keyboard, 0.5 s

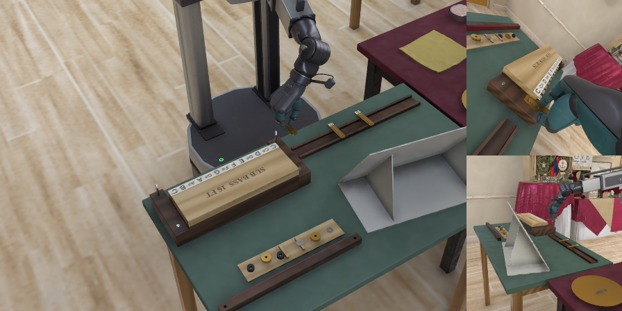R 77 1208 1315, 0 100 0, -83 1 -56, 0, tips 15 36 122, 16 63 122, 7 31 72, -8 29 66, -17 31 57. Base. Camera 1334, -5 71 70, 100 7 0

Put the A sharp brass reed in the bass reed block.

> a93 r2 s26 e1 middle 0 1 -1 ring 0 0 -1 little 0 1 -1
